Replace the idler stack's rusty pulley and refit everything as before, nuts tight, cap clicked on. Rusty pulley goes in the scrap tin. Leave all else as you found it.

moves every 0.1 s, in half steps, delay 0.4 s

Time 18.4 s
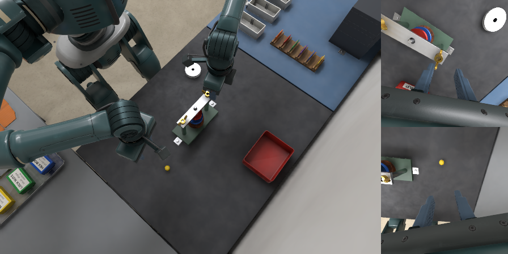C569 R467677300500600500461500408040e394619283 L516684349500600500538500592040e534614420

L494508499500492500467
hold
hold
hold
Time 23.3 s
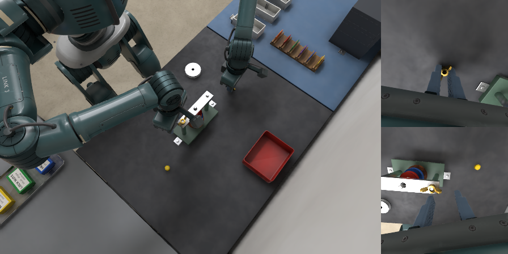C569 R485684320500600500461500408040e417621288 L533715370499600500444500417014e539621433

R530498539
R493498550
R462498542500500500500 L500488500
R443498521e462492482 L500466500
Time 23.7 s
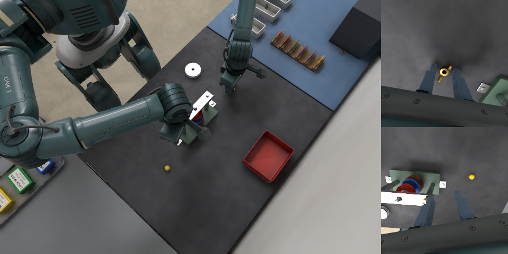C569 R494684315500600500461500408039e423622291 L533716370500600501444501417033e539621433

R444500493e454490480 L499436502498492499500
R467500464 L498406504498478499500e496446527
R503500453 L499390506499454502503e492438530
R538498454 L501380507501428503500
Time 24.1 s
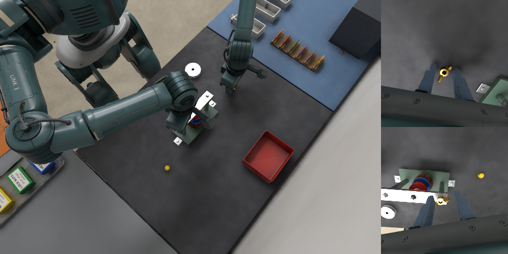C569 R491684322500600500461500408040e421621290 L533714370500600501444501417033e539619434

R555500478 L502396510501408503508
R556500507 L504420511499396502500
R532500535 L503452512500392500500
R496498549 L501480512502396501500e490472506
